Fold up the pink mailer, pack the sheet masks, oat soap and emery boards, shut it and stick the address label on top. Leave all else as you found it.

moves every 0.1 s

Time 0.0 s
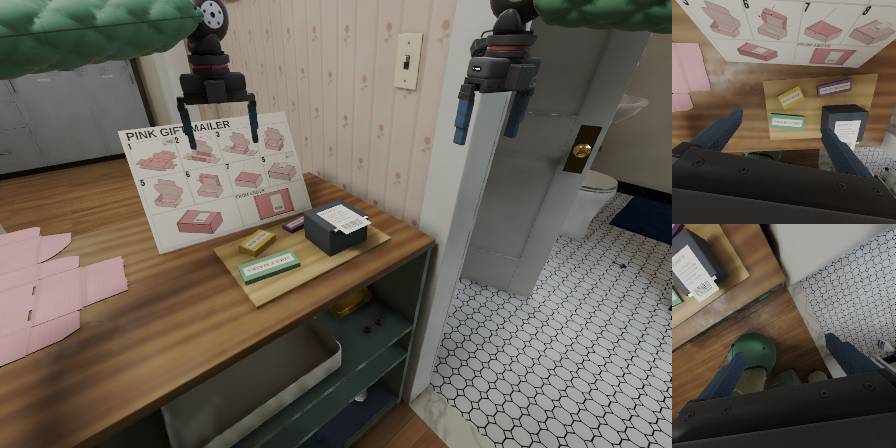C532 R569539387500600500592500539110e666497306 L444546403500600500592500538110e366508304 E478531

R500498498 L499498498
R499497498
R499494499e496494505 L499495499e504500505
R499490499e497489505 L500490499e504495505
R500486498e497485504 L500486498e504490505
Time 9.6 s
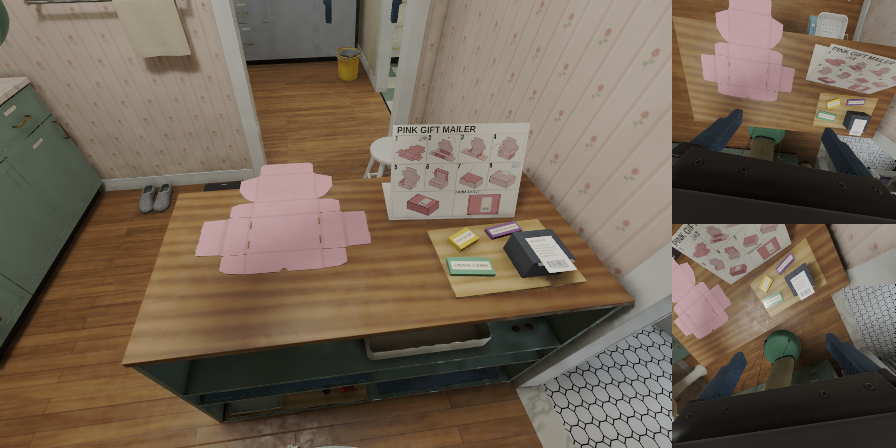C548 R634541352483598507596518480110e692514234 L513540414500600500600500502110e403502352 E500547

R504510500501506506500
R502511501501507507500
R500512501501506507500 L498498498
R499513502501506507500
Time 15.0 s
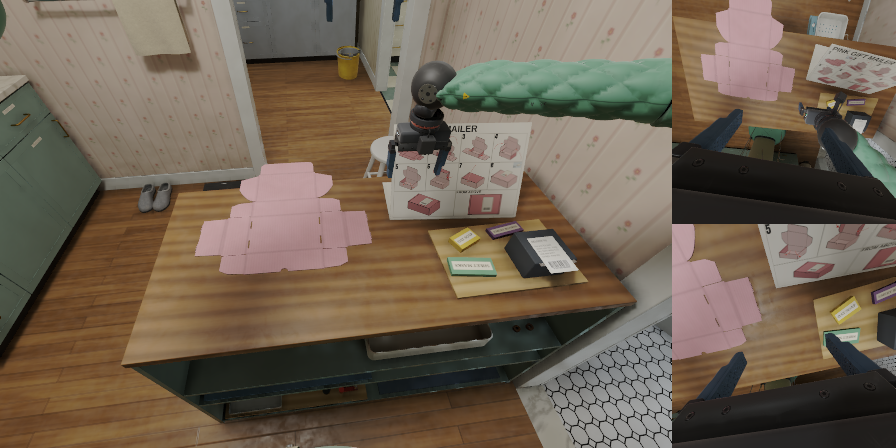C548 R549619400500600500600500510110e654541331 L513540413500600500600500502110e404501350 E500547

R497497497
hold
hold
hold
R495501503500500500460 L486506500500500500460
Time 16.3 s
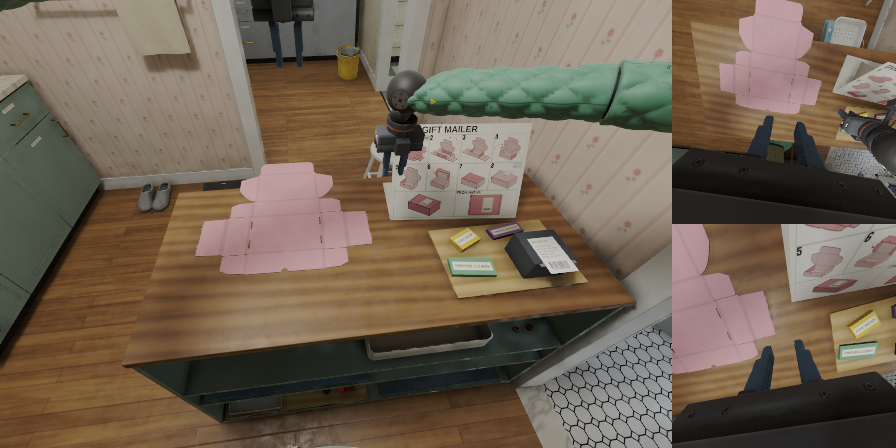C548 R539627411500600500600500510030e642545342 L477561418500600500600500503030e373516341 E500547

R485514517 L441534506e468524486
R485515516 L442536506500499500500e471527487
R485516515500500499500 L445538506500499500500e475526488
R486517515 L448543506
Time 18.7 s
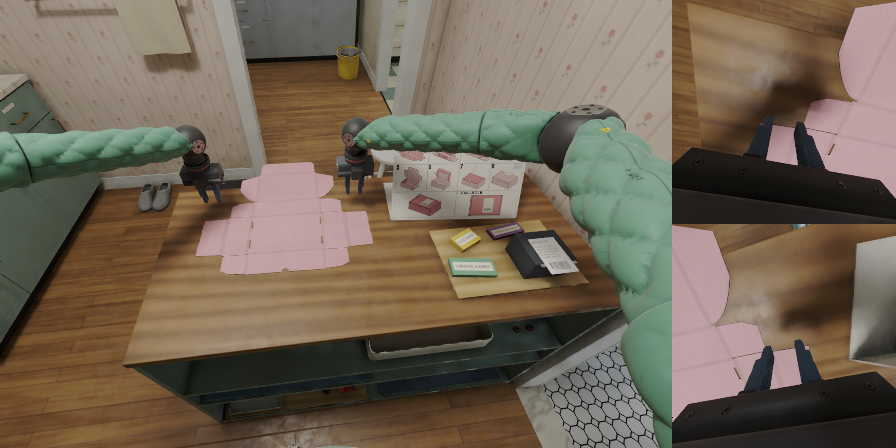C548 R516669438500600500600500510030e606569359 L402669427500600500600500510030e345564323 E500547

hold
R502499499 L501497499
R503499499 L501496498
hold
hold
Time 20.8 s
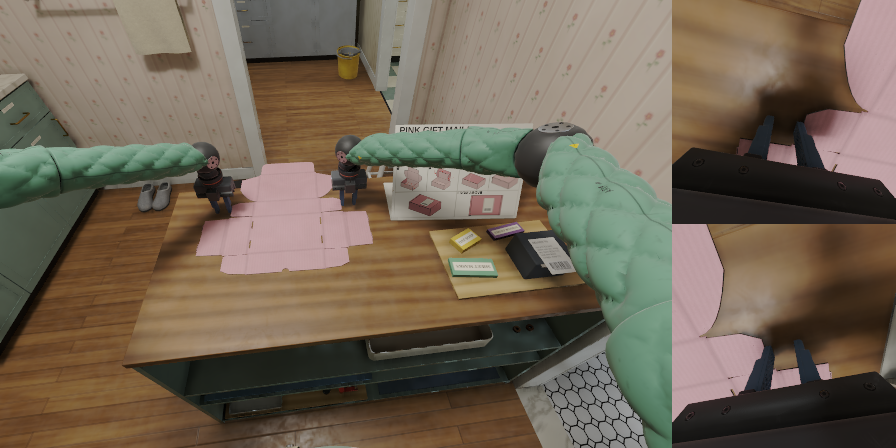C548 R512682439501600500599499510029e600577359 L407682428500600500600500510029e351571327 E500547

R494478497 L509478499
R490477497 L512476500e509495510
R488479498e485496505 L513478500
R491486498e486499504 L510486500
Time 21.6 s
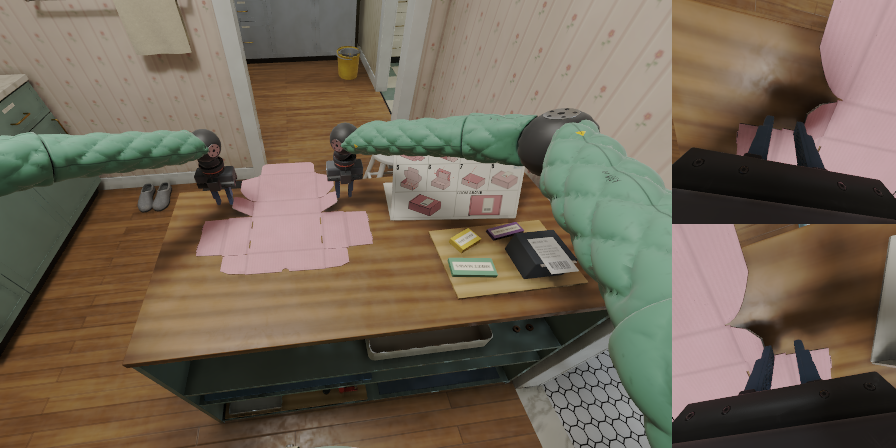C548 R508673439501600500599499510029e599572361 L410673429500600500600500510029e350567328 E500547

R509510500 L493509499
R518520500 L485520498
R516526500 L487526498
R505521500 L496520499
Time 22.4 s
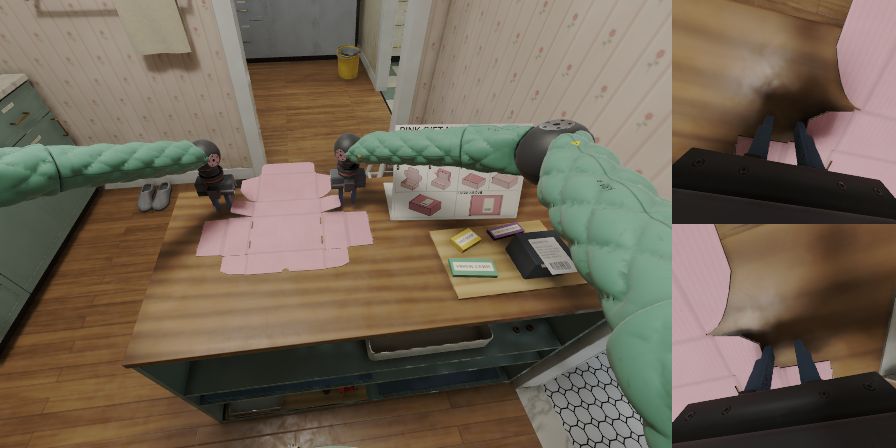C548 R511681438500600501599500510029e600576359 L408681428500600500600500510029e351571327 E500547

R481473497 L520474500e512494512
R476475497 L525475501e516494516
R471481496 L530481502
R467487496 L535486503
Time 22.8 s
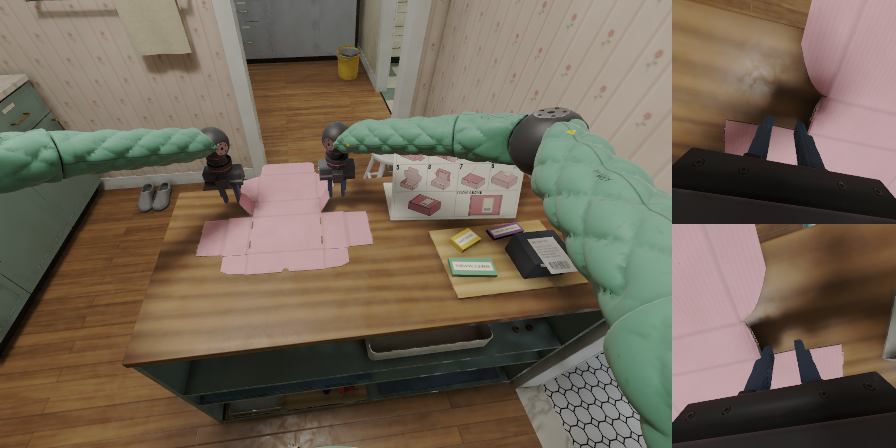C548 R500671438500600500599500510030e595572362 L419671430500600500600500510030e353566330 E500547

R467494496 L534493502
R472500497 L530499501
R474506496 L528506501
R478510496 L525511501e525512517
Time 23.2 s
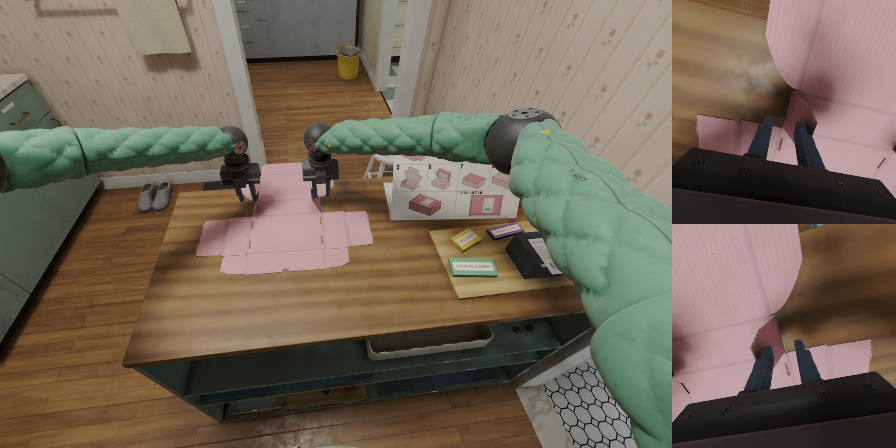C548 R488672436500600500599500510030e586573363 L431672431500600500600500510030e359568335 E500547

R481515496 L521515500
R485519497 L517518500
R490520498 L512520499
R496517499 L506517500
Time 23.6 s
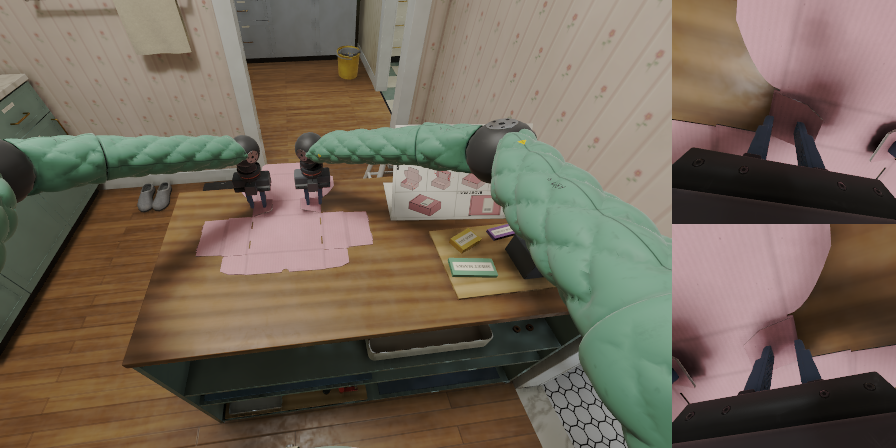C548 R482680436500600500599500510030e578578363 L436680431500600500600500510030e365572338 E500547

R498512498 L503512499
L501503499
R505490499 L497489498
R511476500 L491476497e498490501
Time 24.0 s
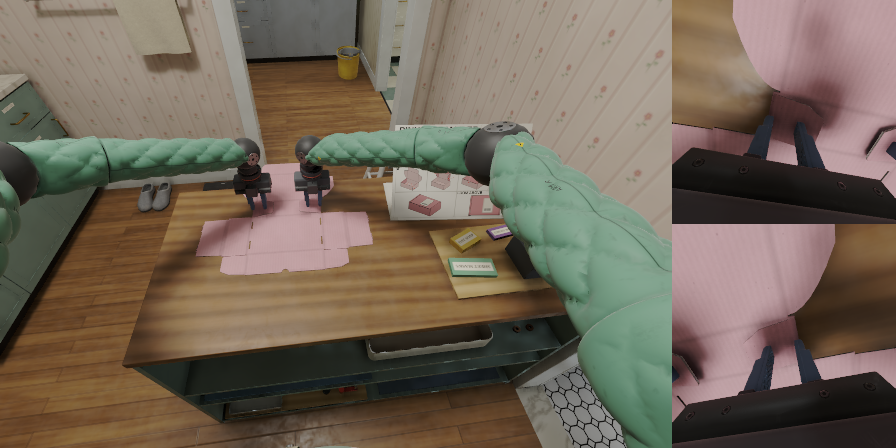C548 R483680436500600500599500510030e578579363 L436680431500600500600500510030e365573338 E500547

R522469502e513486501 L480469497e491487496
R530472501 L471471497e487491492
R534481502 L468481496e488497491
R533492498 L470491493
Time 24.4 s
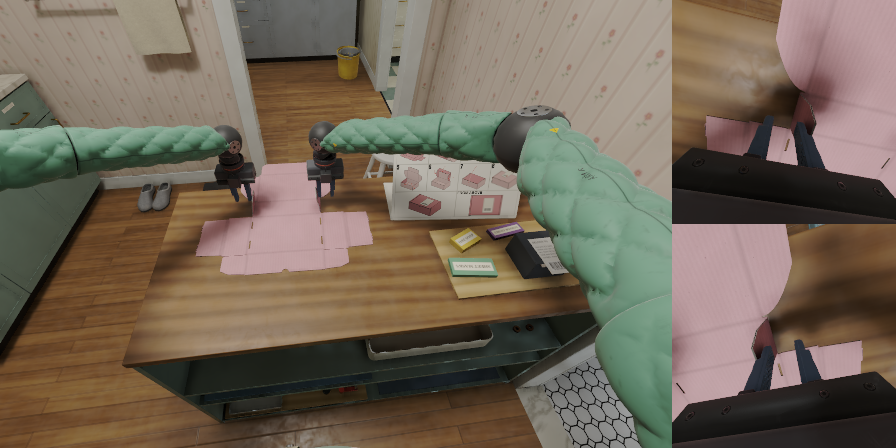C548 R494671437500600501599500510030e589572363 L424670430500600500600500509030e357566334 E500547

R528499481 L477499476
R525502463 L483503458
R523502451 L487503447e475499477
R523502448 L489502445
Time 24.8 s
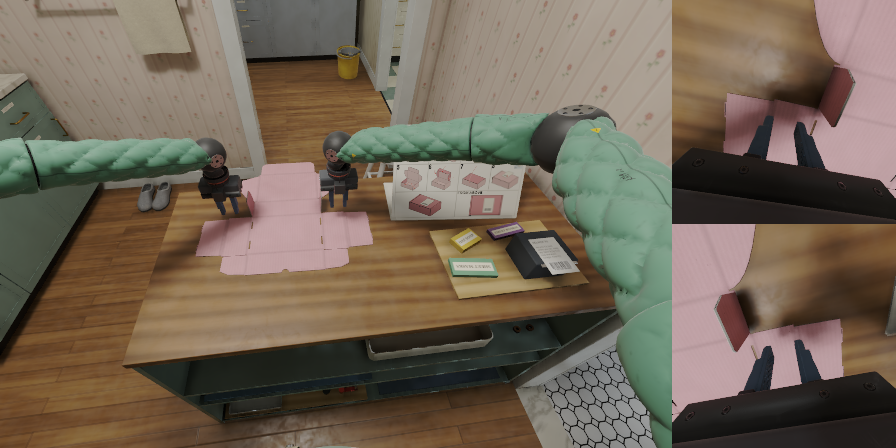C548 R505671422500600501599500510030e604570359 L417671413500600500600500509030e346565323 E500547

R523504447 L489501446
R522504450e527501489 L489502447
R522505450e526499489 L488504448
R522504451e526501488 L488505447
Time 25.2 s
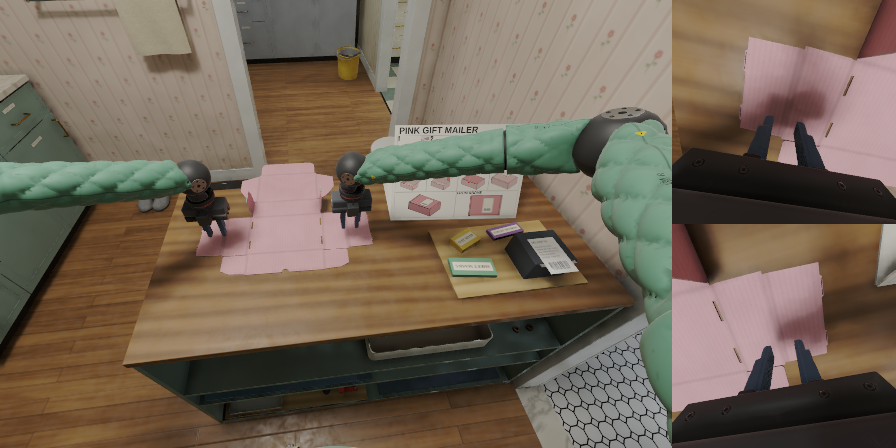C548 R512673405500600501599500510030e619568355 L413673395500600501600500510030e334564310 E500547

R521504453 L489504450
R519502458 L491502456
R515502467 L494501466
R511501476 L495501475e495501491
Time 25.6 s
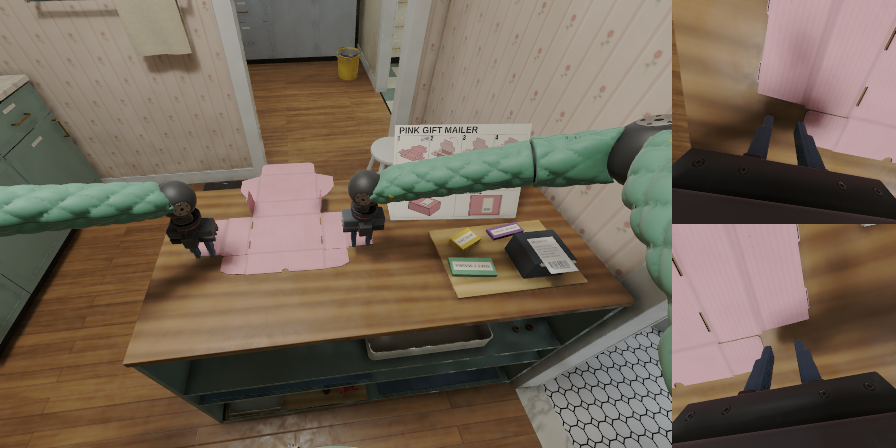C548 R520675388500600501599500510030e630568350 L409675376500600501600500510030e326564298 E500547

R506501488 L497500488e499498499
L500499496e503500505
hold
hold
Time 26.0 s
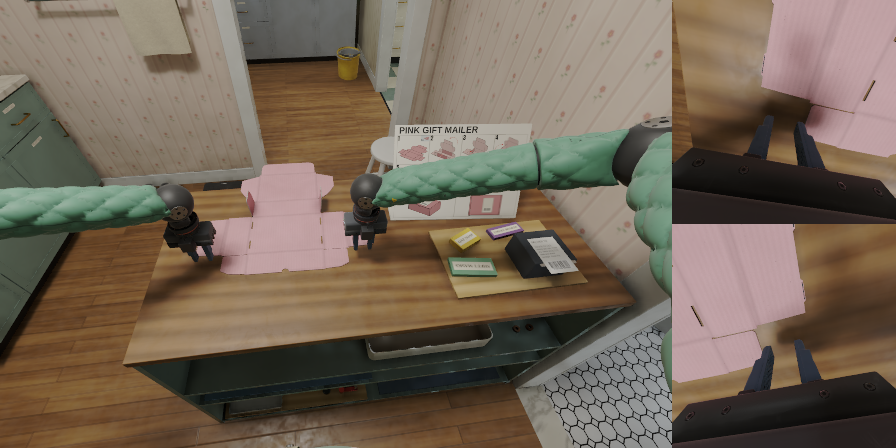C548 R521675386500600501599500510030e631569349 L408675374500600500600500510030e325563296 E500547

R497504496 L504504498
R494510495499500500500 L506510497
R494515495 L507514498
R496514497 L505514499
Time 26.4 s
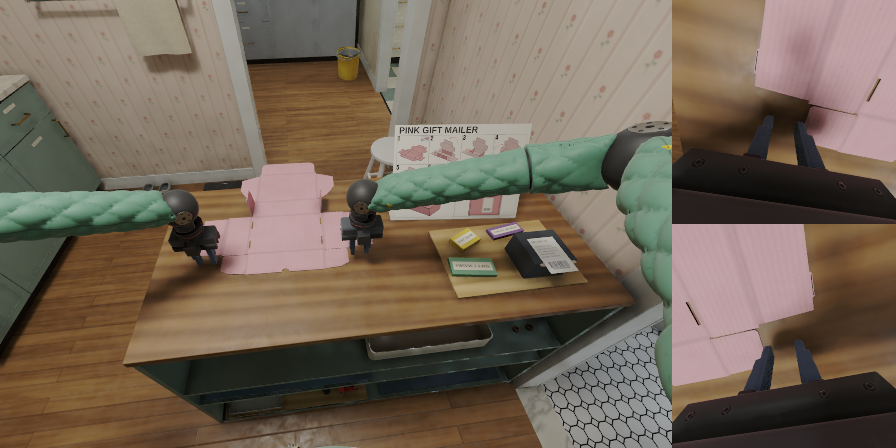C548 R519680384500600499599500510030e629571350 L410680374500600500600500509030e326565298 E500547

R498512498 L504511499
R499508499 L502507499
R499505499 L502504499
R499504499 L502504499
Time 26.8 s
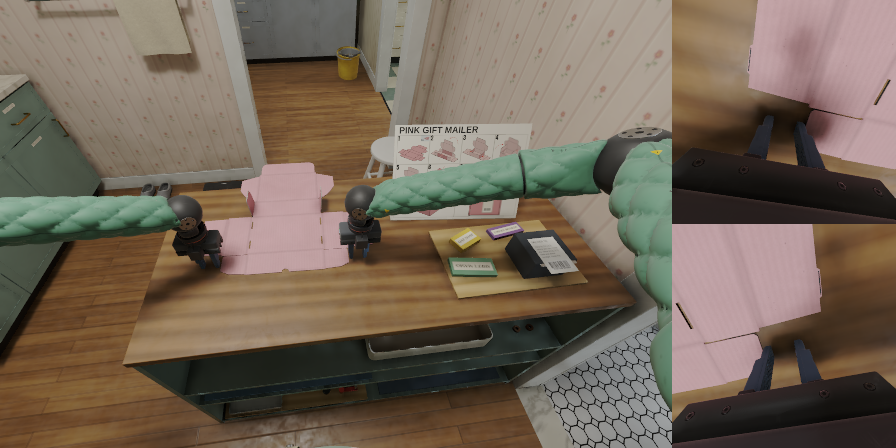C548 R518684384500600500599500510030e627574350 L411684374500600500600500510030e327567299 E500547

R498502499 L504502499
R497500498 L505499499
R496499498 L505497499
R498496499 L503495500
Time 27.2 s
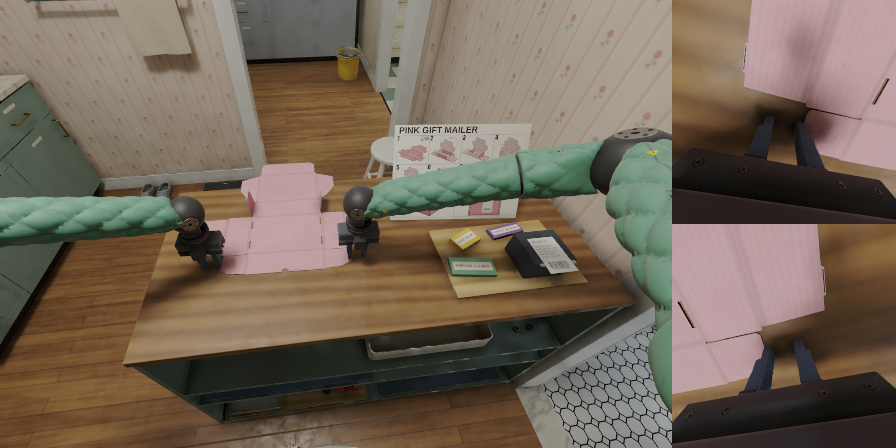C548 R517684384500600500599500510029e626574350 L412684374500600500600500510029e328568301 E500547

R498492499 L503491499
R498488499 L504487499500500500500
R496483498 L506483499
R494480498e495491504 L508479499e504493508
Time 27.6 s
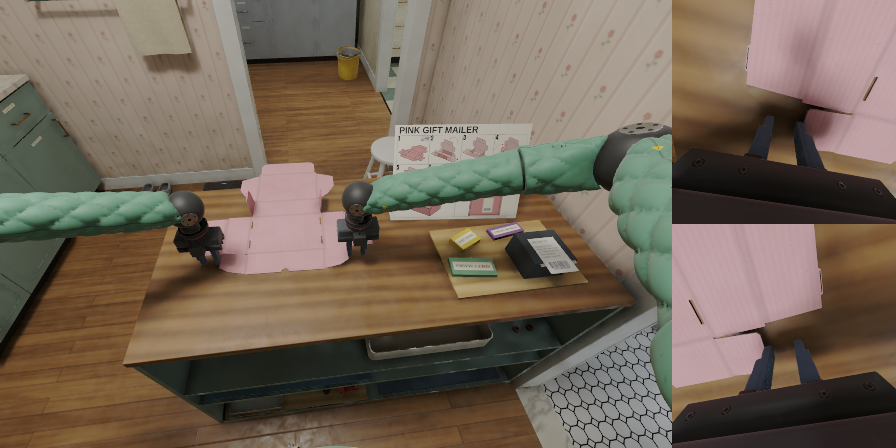C548 R517680384501600500599499510029e627572350 L412680374499600500600501510029e328567300 E500547

R491478498 L511477500
R489479498 L513479500
R491487498 L510487500
R496495499
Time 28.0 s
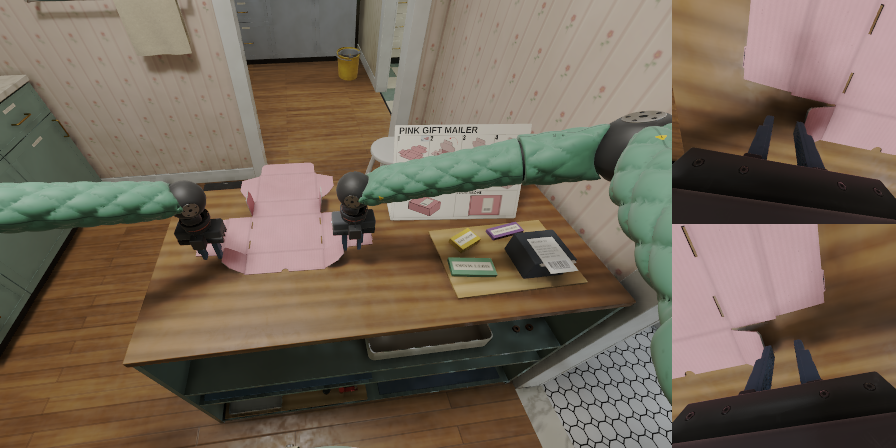C548 R513673384501600500599499510029e625568352 L415673375499600500600501510029e328564301 E500547

hold
hold
R509510500 L492510498
R517521501 L483520497
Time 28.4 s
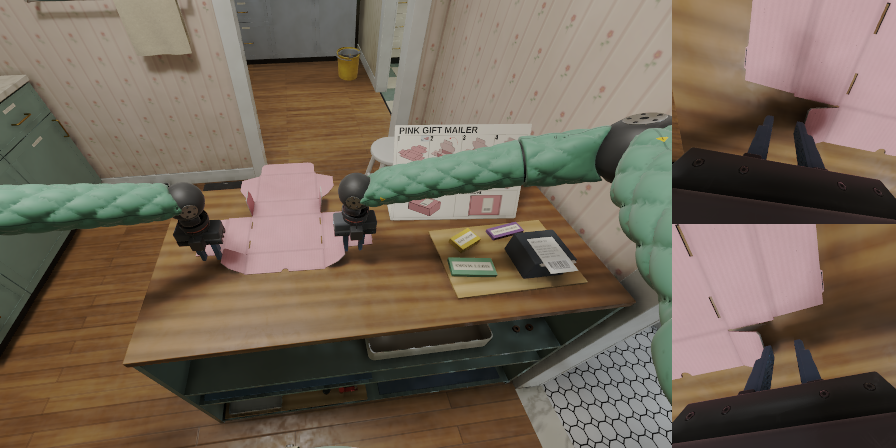C548 R514674384501600500599500510030e626569352 L414674375500600500600500509030e327564301 E500547

R515526500 L486525497
R505521499 L496521499
R498511499 L504511499
R494499498 L508498500
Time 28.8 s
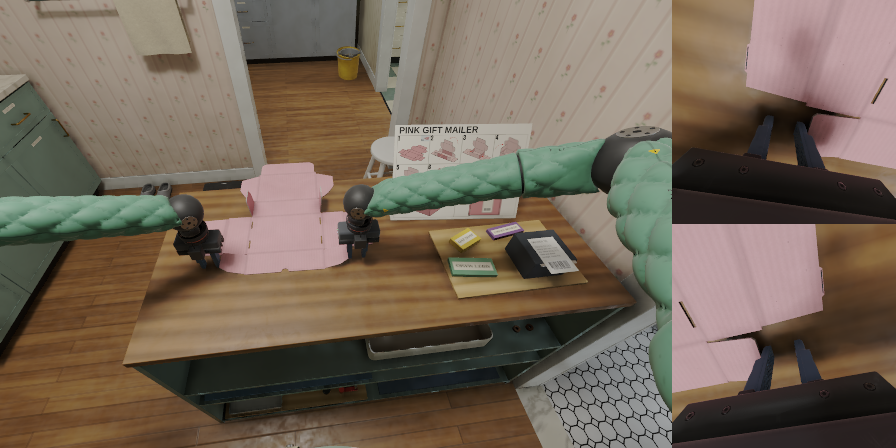C548 R517683384500600499599500510030e627574350 L411683374500600500600500510030e327568300 E500547

R491485498 L511485500e506494511
R488477497 L514477499
R482474497 L520473500
R476476497 L525476501
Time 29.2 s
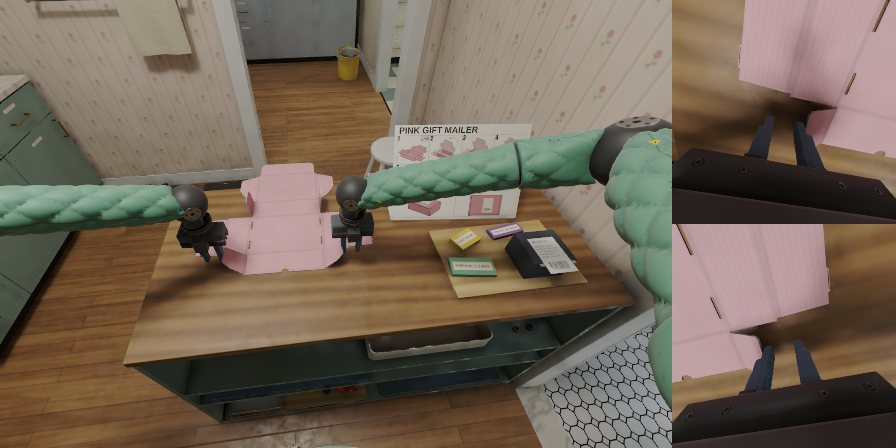C548 R512676384500600500599500510029e624571352 L416675374500600500600500510029e328565302 E500547

R470481497 L531481502
R467487496e470498514 L534487503
R468494496 L534493503
R471499496 L531499502
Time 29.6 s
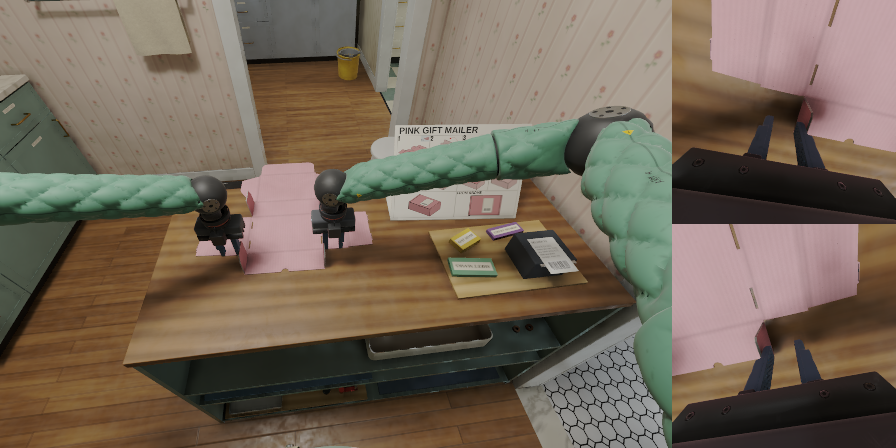C548 R498670382500600500599500510030e615569357 L430670376500600500600500510030e333564309 E500547

R474506496 L528506500e520509524
R478511496 L525511500e520509523
R482516496 L520515500e519512520
R485519497 L516518500e517513517
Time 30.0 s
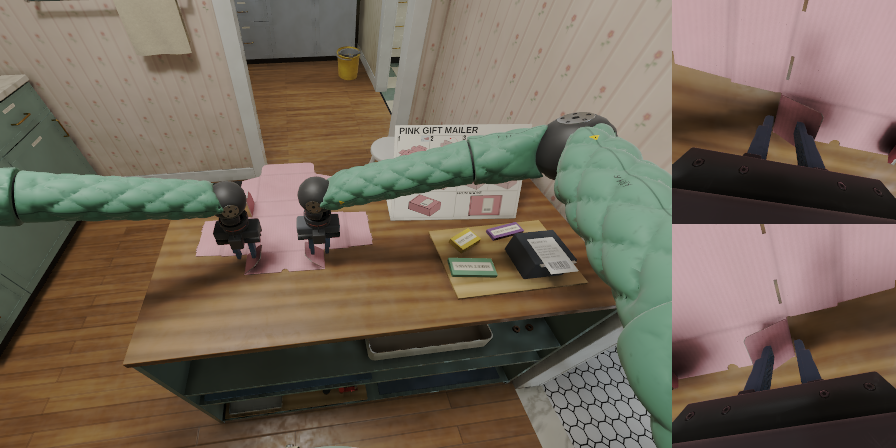C548 R490675381500600499599500510030e606573359 L438675376500600500600500510030e340567317 E500547

R490520498 L511520500
R494518499 L507518500
R498512499 L504512499
R501503499 L502503499
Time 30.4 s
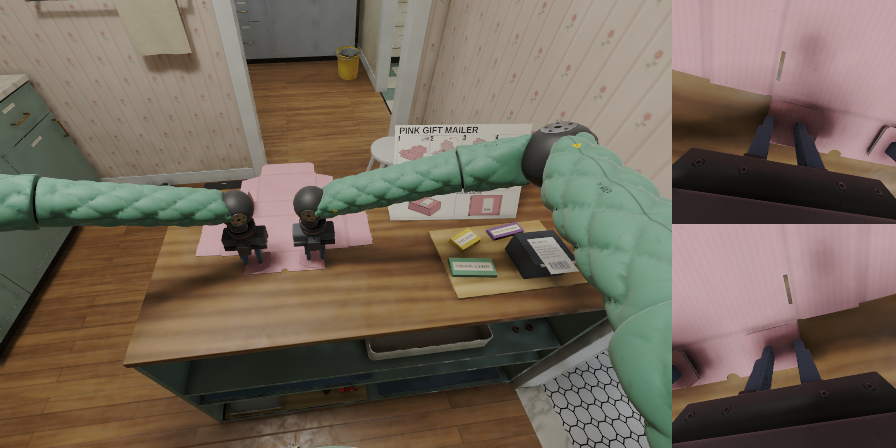C548 R487682381500600500599500510030e601577360 L442682377500600500600500510029e343571320 E500547

R506490499 L497489498
R512477500 L490475498
R522470501 L480469497
R529472501 L472472496e483486482
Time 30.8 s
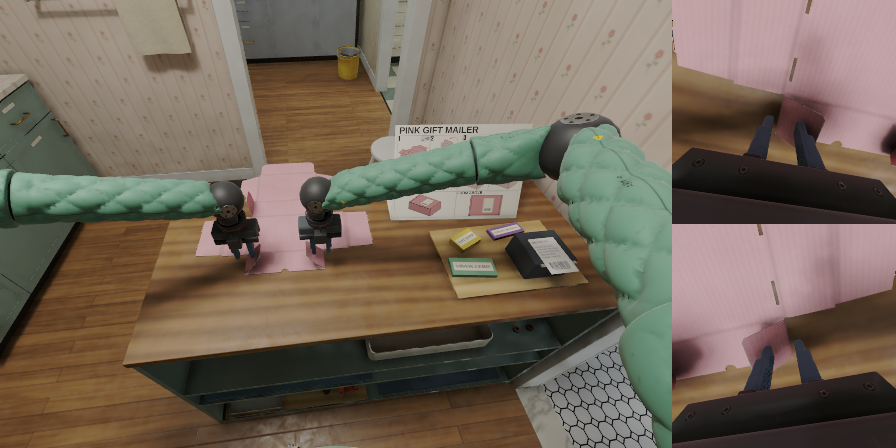C548 R493674381500600500599500510030e607573359 L436673376500600500600500510030e339568315 E500547

R534482501 L468482495e484487482
R530488504 L471489499499500500500
R518482511498500500500 L482481512497499500500
R503471521496500500500 L494471527495500500500
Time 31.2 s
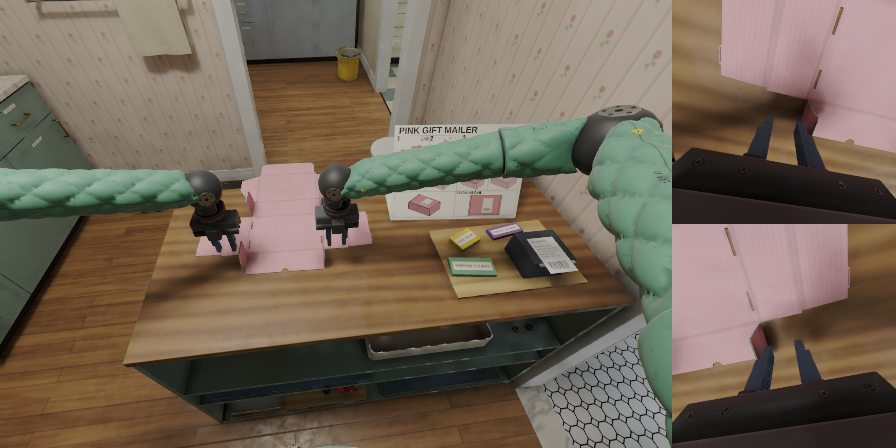C548 R502666386500600498599500510030e617568356 L426666379500600498599500510030e332563309 E500547

R493476533493500499500 L503476544492500500500
R489491542490500499500 L504491553490500499500e534502541
R486499546489500499500 L506498558489500499500e541505546
R486499547489500499500 L505499559489500499500e545508546
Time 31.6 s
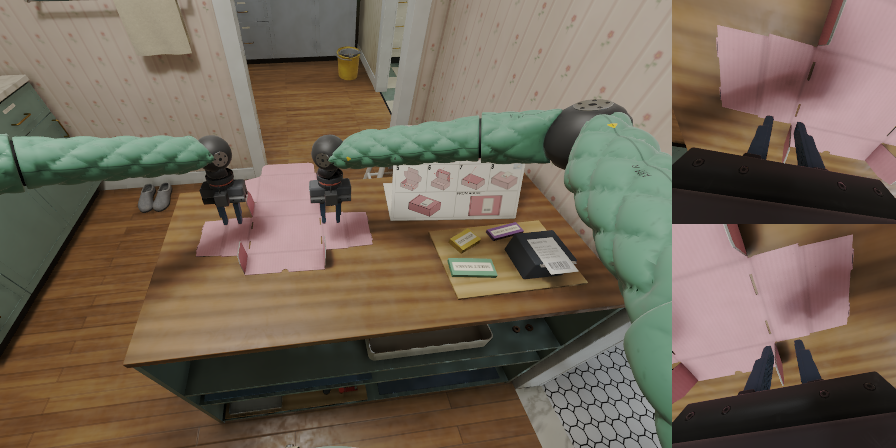C548 R498663400501599486599500510030e608567359 L427663398502599485600500510030e343562321 E500547

R486498546490500499500 L506498559489500499500e550513546
R487498545490500499500 L506497556490500500500e554514545
R488498541491500499500 L506497551491500500500e557515544
R489499537492500499500 L505498546492500500500e555516537
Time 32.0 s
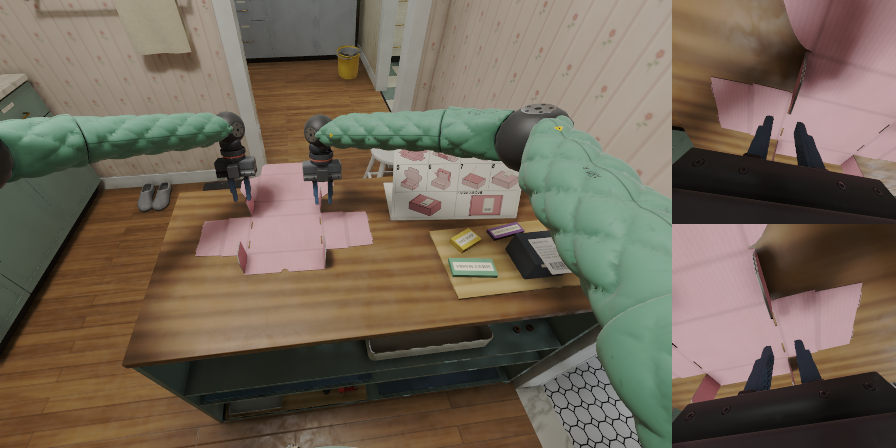C548 R491662421503595469599500510030e589571363 L429662424503595468599500510030e362565337 E500547

R492498529494500499500 L503498537494500500500e550516531
R494498520496500500500 L503498526496500500500e542514524
R497498510498500500500 L502498513498500500500
hold
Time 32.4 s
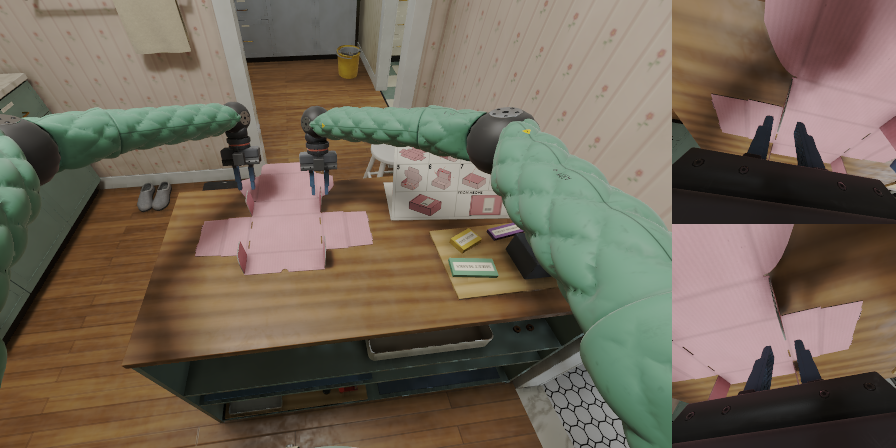C549 R489662428503593463599501510030e577573364 L430662433504592462599500510030e374567344 E500547

hold
hold
R502514494501501500500 L502514494
R501527490501501499500 L504528490
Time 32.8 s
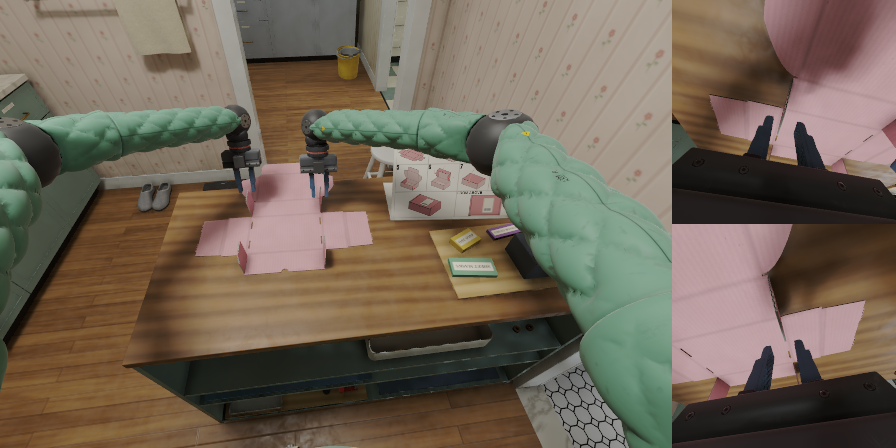C548 R489666427503593464600500509030e577574364 L430666432504593463600500510030e374568345 E500547

R501523491 L504529489500501501500
R500507497501500500500 L503517492500501501470
L502507495
L501501497
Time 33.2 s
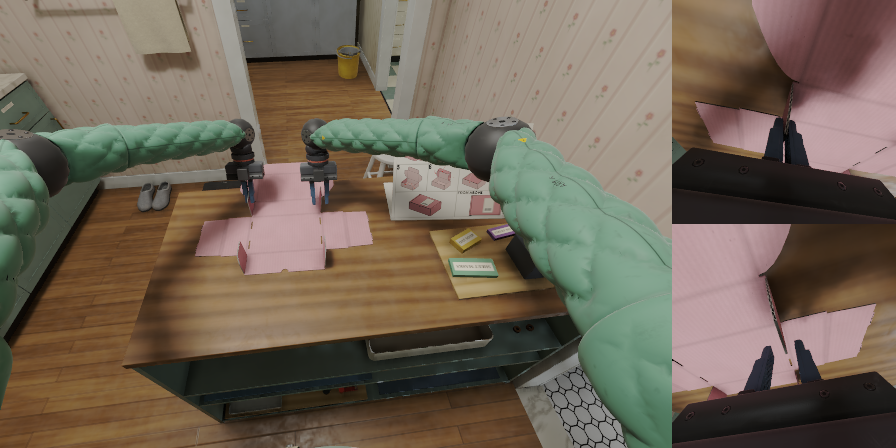C548 R489670425504594465600500509030e578577363 L431673429503593462600501509003e374573344 E500547

hold
hold
hold
hold
hold
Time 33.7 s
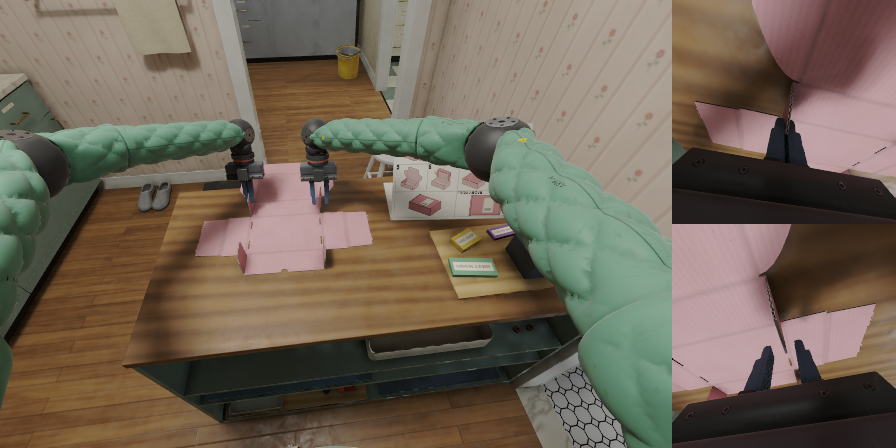C548 R489670426504594465600500509030e577577363 L431673429503593462600501509002e374573344 E500547

L501497498502500500500
L501496496507500500500e498498499
L501495494514500501500
L501494490522500502500
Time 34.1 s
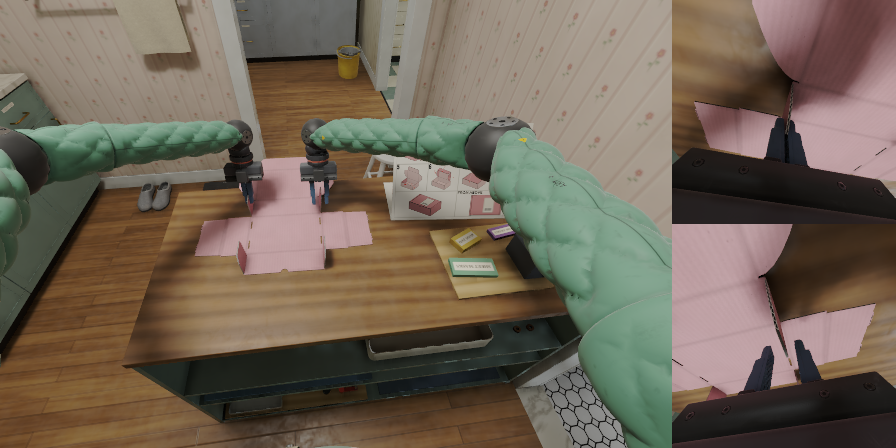C548 R489670425504594465600500509030e577577363 L431672428502597475600501509002e369570341 E500547

L501494487529500503500
L501495485533500503500
R501499499500500500470 L502496484534501503500e469491476
L503498485532501503500e476499479
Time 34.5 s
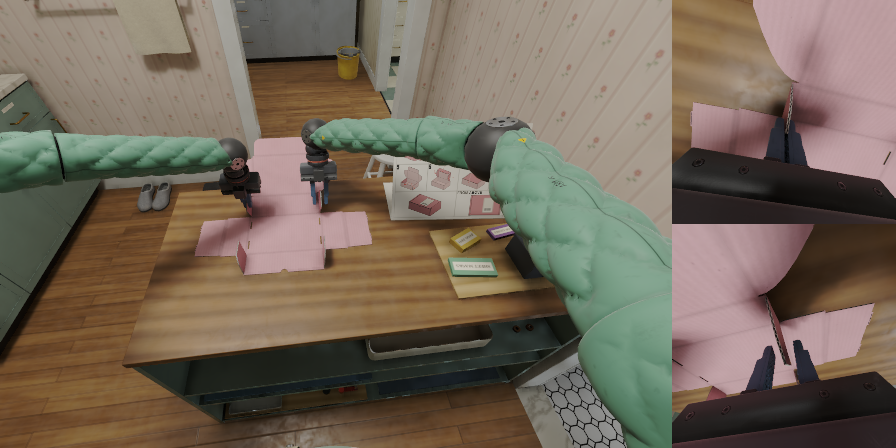C548 R489670426504594465600500509016e577577364 L431670423497598520600501510002e353564330 E500547

L503499487527501502500e483507483
L503500491517500501500e492509491
L501500496508501501527
hold
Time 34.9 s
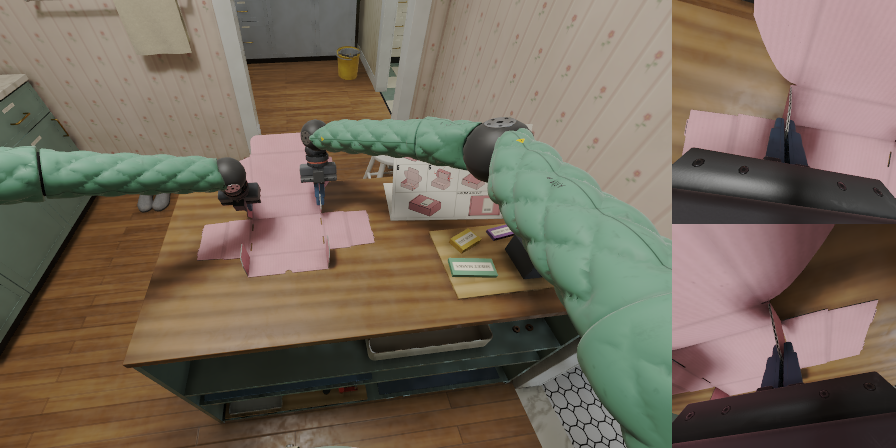C548 R489671426505594465599499511003e577578364 L432671421497592538599499511002e347565324 E500547

hold
L501499499
hold
hold
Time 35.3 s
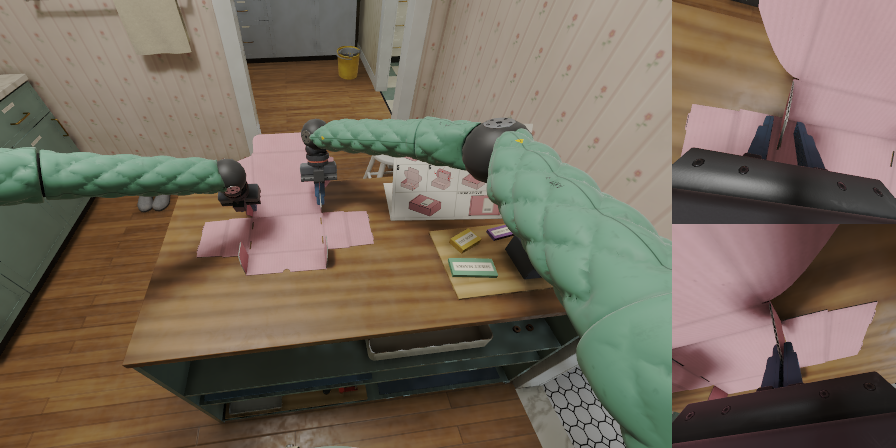C548 R489670426504593464600499510002e576578364 L432671420496592539600500509030e347565324 E500547

L501494497500501501500
L502477486499504501500
L503461474497510502500
L504467465495522504500e488480489
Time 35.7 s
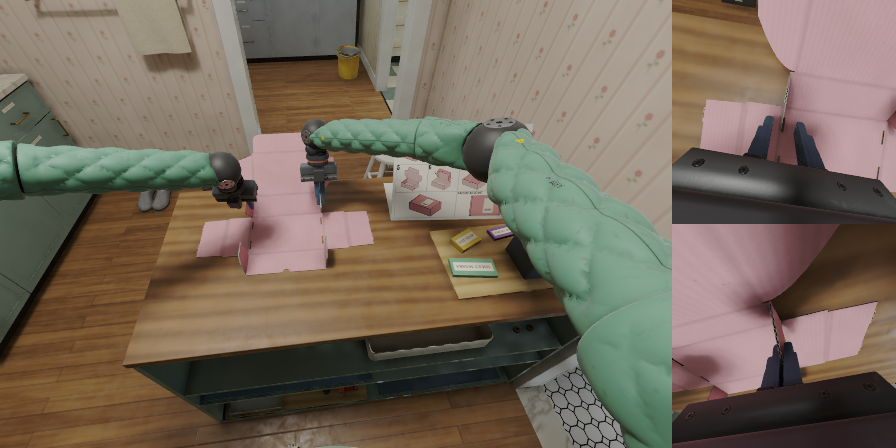C548 R489671426504593464600499509002e577578364 L432663415497593538600502503030e343561320 E500547

L505485461493533506486e492481493
Re489505500 L505497461491539508500
L505500462491540508500
L505499462490540508500
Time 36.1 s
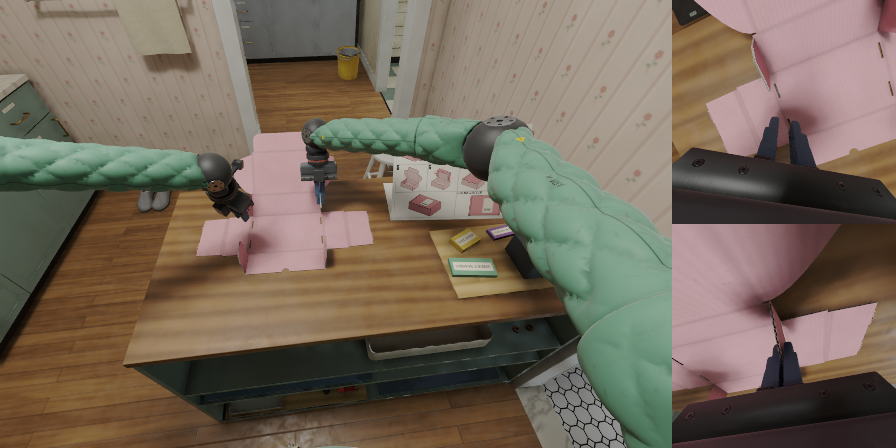C548 R489670426504593464600500509002e577577364 L434660400505596527588509453016e339552317 E500547

L503502461490540507500
L503500461491540507500
L503499460491540508500
Re489505500 L503499458491539508500e506493507
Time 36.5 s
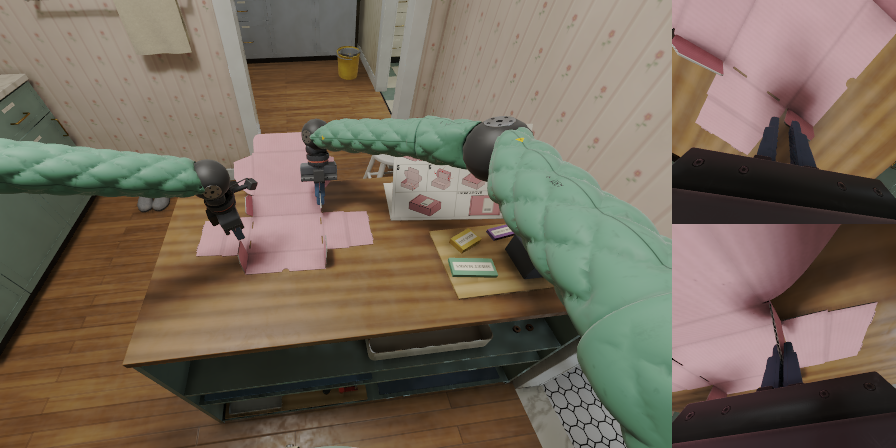C548 R489670426504593464600499509002e577577364 L435661384505599511548507412016e338550315 E500547

L503500456491538507500e505493506
L503505453493527505500e503499503
L503511453496514503500e499506499
L501518468
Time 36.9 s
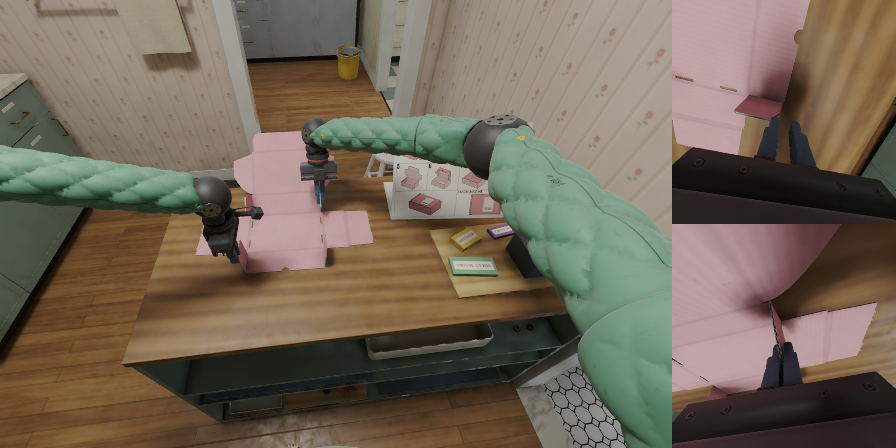C548 R489669426504593464600499509002e577577364 L436663364500600501509501400016e337547314 E500547

L500518489
L500512503
L500500511
L499491515
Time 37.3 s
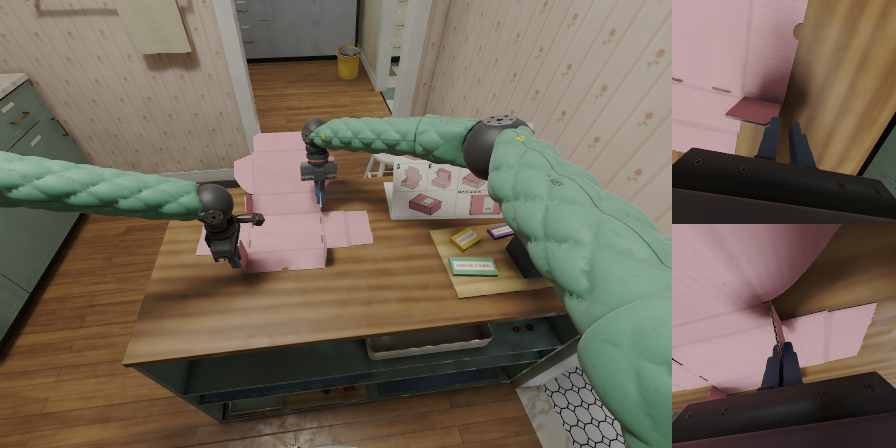C548 R489670426504593464600500509002e577577364 L436667366500600500510500400016e338550315 E500547

L498488516
L497487518e506495507
L497489520e509495510
L497492522
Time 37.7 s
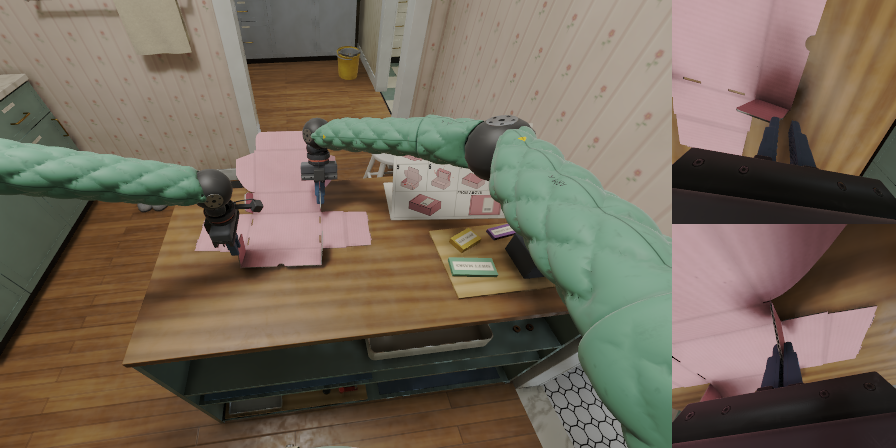C548 R489670427502593465600501507002e577577365 L434663374500600500510500400015e338547316 E500547

L498495523
L499497523
L499500522
L499502522
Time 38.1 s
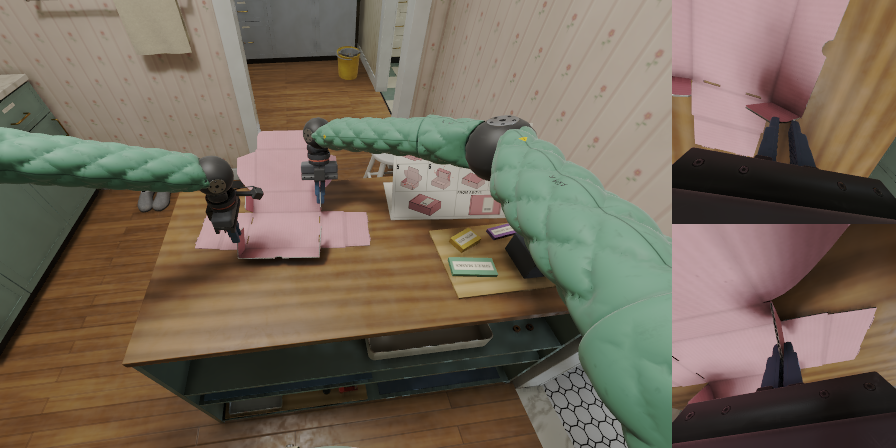C548 R489670427502594465600501507003e578577365 L433661382500600500510500400015e340547319 E500547

L498504523e512504514
Re485506500 L498505522e514504515
L498505521
L499504512
